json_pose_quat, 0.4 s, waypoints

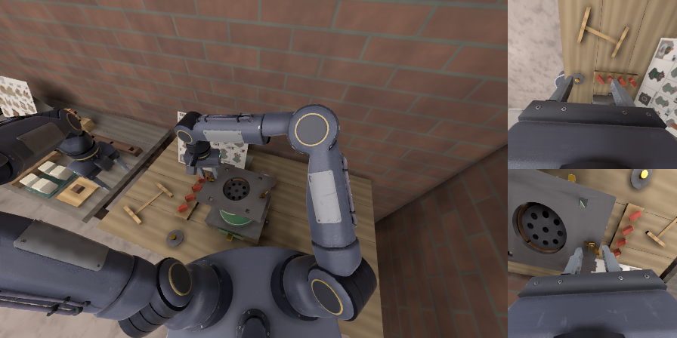R 420 141 1066, 0 0 -100, 5 100 0, 38. L 401 449 1105, 0 0 -100, 92 -39 0, 72. Base. Camera 45 -4 1592, 60 -4 -80, -6 -100 0
{"right": {"position": [0.420, 0.141, 1.066], "rotation": [0.002, -0.023, -1.000, 0.000], "gripper": 0.038}, "left": {"position": [0.401, 0.449, 1.105], "rotation": [0.000, -0.835, -0.551, 0.000], "gripper": 0.072}, "base": [0.000, 0.000, 0.000]}

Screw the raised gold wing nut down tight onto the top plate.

{"right": {"position": [0.418, 0.141, 1.061], "rotation": [-0.002, 0.060, -0.998, 0.001]}}
